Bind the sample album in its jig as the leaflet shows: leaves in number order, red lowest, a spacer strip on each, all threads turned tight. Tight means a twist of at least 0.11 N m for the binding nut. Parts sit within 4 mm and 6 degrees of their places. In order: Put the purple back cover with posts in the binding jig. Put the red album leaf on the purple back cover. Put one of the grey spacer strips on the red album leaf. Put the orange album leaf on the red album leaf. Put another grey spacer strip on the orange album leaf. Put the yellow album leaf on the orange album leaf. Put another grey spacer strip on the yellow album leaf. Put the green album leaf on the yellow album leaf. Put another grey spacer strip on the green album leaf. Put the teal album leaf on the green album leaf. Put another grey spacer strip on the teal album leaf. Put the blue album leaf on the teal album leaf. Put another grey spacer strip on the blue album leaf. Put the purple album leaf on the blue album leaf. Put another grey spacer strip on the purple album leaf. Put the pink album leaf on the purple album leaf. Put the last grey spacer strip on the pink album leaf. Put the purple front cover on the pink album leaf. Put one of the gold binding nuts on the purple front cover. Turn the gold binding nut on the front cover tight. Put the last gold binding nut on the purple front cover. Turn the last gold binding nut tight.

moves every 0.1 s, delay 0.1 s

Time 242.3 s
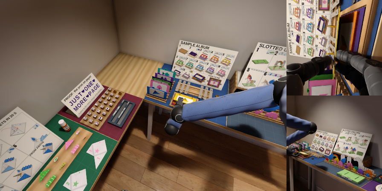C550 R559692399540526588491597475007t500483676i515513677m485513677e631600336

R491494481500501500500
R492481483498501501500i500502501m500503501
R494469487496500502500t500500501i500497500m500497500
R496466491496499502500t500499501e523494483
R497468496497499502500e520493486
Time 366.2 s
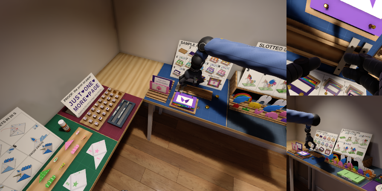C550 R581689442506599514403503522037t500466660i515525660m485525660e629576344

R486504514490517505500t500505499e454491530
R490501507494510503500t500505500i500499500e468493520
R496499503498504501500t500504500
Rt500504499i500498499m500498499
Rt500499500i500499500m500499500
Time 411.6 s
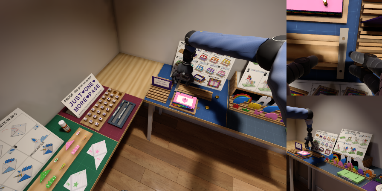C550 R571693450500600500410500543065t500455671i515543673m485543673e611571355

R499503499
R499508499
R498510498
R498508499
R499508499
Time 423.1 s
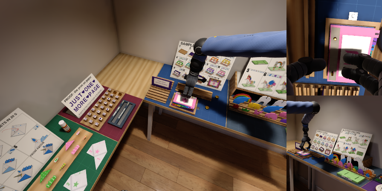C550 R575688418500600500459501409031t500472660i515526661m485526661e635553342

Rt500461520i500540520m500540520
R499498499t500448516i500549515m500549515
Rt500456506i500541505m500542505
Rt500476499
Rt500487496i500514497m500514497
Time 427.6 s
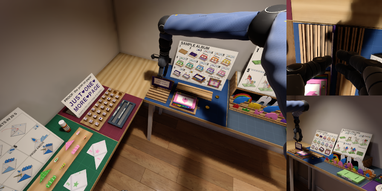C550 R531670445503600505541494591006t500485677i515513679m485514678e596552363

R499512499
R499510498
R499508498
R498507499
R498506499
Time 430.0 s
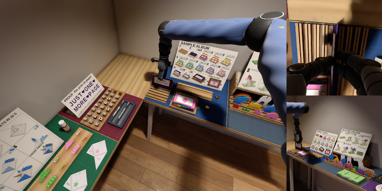C550 R531673445502600504540496592000t500490676i515509678m485509678e597553362

R519472489501482498500
R527472485507474495500
R531474480511468492500
R531477478511467490500e540470478
R529479478511468489500
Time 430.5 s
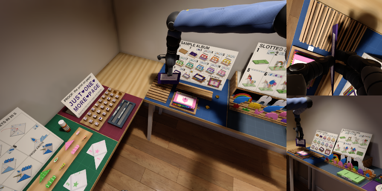C550 R545658438507598517495484599000t500490676i515509678m485509678e615536353

R525483479511468488500
R524487478511469486500e532482477
R522489477511471485500e529484478
R520491477512472484500e527488479
R518495478511473482500e523492482
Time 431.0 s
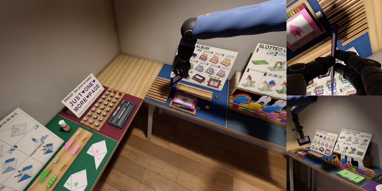C550 R559652427514589544436474573000t500490676i515509678m485509678e632526340

R516497478511474481500e520497484
R513500478512475479500e524514485
R513503477512475477500e527527485
R511507477512477475500e526537486
R509510477511479474500e525542484
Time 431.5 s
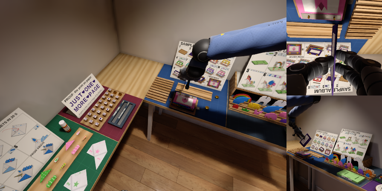C550 R567652416518570569404497528000t500490676i515509678m485509678e644534333

R507512478510481473500e519539488
R504514480510482472500e507519496
R501517481508485472500e491503507
R500518482506487473500e471487524
R499519483504489473500e466497527
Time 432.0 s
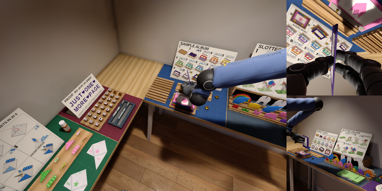C550 R571661406522548585411545498000t500490676i515509678m485509678e643545334

R496517486503491473500e481524517
R495518487501492475500e494543508
R495520488499494476500e501550500
R493519492498495476500e505551494
R493519492497496477500e504551493
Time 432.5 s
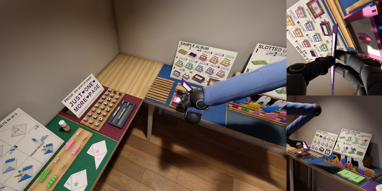C550 R570671399528535589444581486000t500490676i515509678m485509678e644568334

R490520493495497478500e501548493
R490519494494498478500e498541494
R492518494494498480500e494531499
R493514496495498484500e494524498
R495508497496499490500e497515498
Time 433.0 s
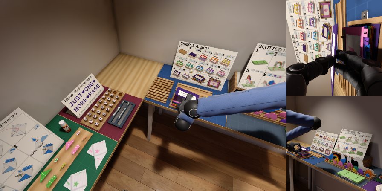C550 R567681396538533586480594473000t500490676i515509678m485509678e645592328

R497503498e498504501
Re498496503
hold
hold
hold
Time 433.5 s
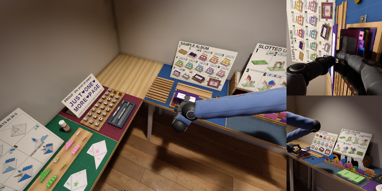C550 R566683396540533586486594470000t500490676i515509678m485509678e644593328

R499502501500499500500e499498505
R499505503e497498506
R499506503
R499506502
R498506500
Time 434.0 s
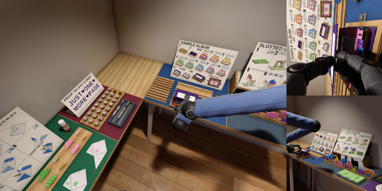C550 R567684397539533586486594470000t500490676i515509678m485509678e642592330

R499505499
R500506499
R499506499
R499504500
R499501501
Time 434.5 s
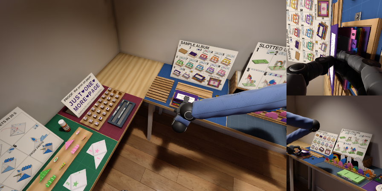C550 R567688398539533586486595471000t500490676i515509678m485509678e640592332

R499499502
hold
hold
R498499499
R497499498
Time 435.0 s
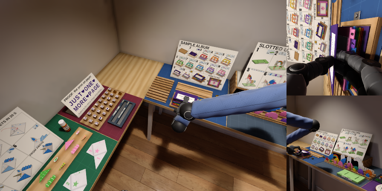C550 R567688398539533586486594470000t500492675i515508678m485508677e640592332

R497498497
R499498498
R500499499
R500499501
hold
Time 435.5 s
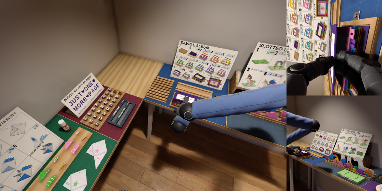C550 R567688398539533586486594470000t500491675i515509678m485509678e640592332

R500500501t500522488m500480490
hold
hold
Rt500518491i500485493m500485493
Rt500506497i500495498m500495498
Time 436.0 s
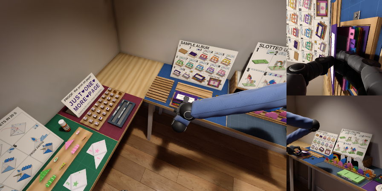C550 R567689399539533586486594470000t500490676i515509678m485509678e640592332

Rt500499500i500501500m500501500
Rt500499500i500502500m500502500
Rt500498500i500504500m500504500
Rt500497499i500505500m500505500
Rt500495500i500508501m500508501
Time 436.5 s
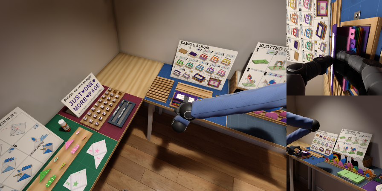C550 R567688399539533586486594470002t500486676i515509677m485510677e640592332

Rt500495500i500510501m500509501
Rt500497501i500511502m500510502
Rt500500501i500511502m500510502
R499501499t500501500i500512503m500510503
R499499499i500512503m500510503
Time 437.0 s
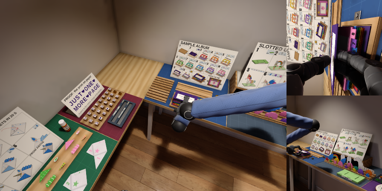C550 R567688399539533586486594470009t500482677i515513676m485514676e641592332

R498497498i500512503m500510503
R497498494m500509503
R495499489
R492498483i500506502
R491493481500500500500i500503502m500502501
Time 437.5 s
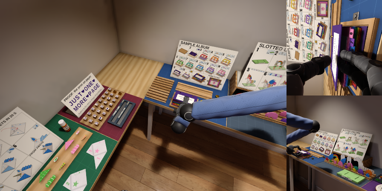C550 R565687394539533586486594470019t500482676i515524679m485523680e642595329

R492480483498500501500i500495499m500495499
R494469487496500502500i500492498m500493498
R496467492496499502500
R498469496497499502500
R498469499498499501500
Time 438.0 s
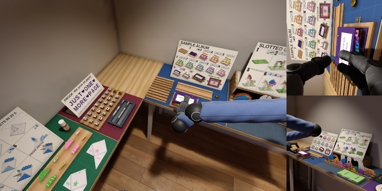C550 R562674389538541583483591463013t500482676i515518678m485517678e653601315

R497472499498499501500i500499500
R498482499
R499493499
hold
hold
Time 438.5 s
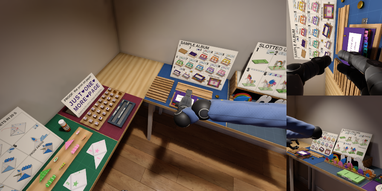C550 R562666389537543583482590461012t500482676i515517678m485517678e657603309

Rt500499500
Rt500489505i500510504m500510504
Rt500468508i500531506m500531506
Rt500446504i500558503m500557503
Rt500443497i500555499m500555499
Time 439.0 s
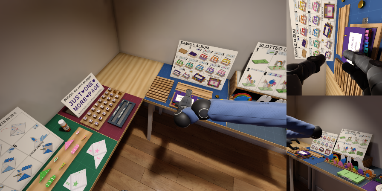C550 R562666389537542583482591462075t500451684i515548685m485548685e657603309

Rt500459493i500539494m500539494
Rt500478494i500522494m500522494
Ri500511496
Rt500496498
Rt500503499i500497499m500497499
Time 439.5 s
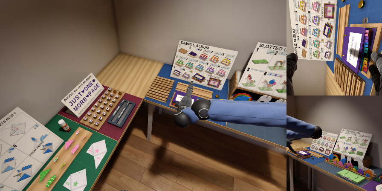C550 R562666389537542583482591462152t500409677i515590678m485590678e657603309

R505499498497497501500t500511500i500488500m500488500
R513501498494493502500t500512500i500488500m500488500
R524503498489489502500t500511500i500489500m500489500
R530505500485487503500t500507500i500489500m500489500e537468459
R526506500485489503500t500506500i500489500m500489500e526487463
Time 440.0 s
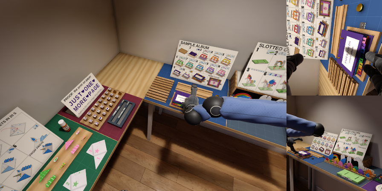C550 R571669388523556580486583446126t500424677i515573678m485573678e668593297

R519504501487493501500t500505500i500489500m500489500e512499479
R516506502487496500500t500506500i500489500m500489500e507496491
R515505503488496501500t500507500i500489500m500489500e506486494
R519509505482496501500t500508500i500489500m500489500e504483502
R526516507473496500500t500509500i500488500m500489500e495483516
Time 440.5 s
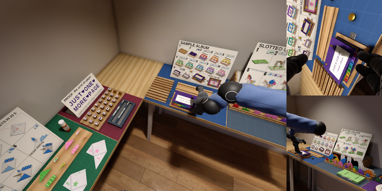C550 R582674389513575564491566425099t500434677i515556678m485556678e672588292

R530519511468497500500t500509499i500488496m500488496e490482525
R530521514467497500500t500509499i500488490m500488491
R528521515468494502500t500509500i500487484m500488485e484486531
R529522515471492504500t500509500i500489486m500488486e484477532
R526517513478492505500t500512493i500491492m500490491e485475529
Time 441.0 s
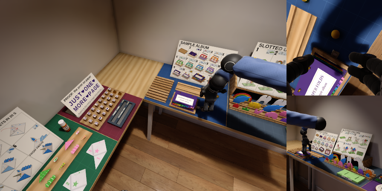C550 R598688395505599514499514401064t500448677i515534663m485535664e666579307

R518510509486494504500t500512488i500497497m500497496e488480522
R510504505493496503500t500512484i500497499m500497499e493489512
Rt500511489i500498500e497496505
Rt500507497i500499500m500499500
Rt500501504i500495499m500496499
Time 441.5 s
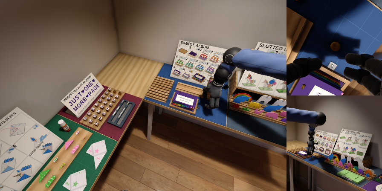C550 R603691397499600501505501400040t500467660i515530660m485530660e663572312

R499499499t500495503i500499500m500499500
Rt500500497
Rt500503495
Ri500501500
Rt500502499
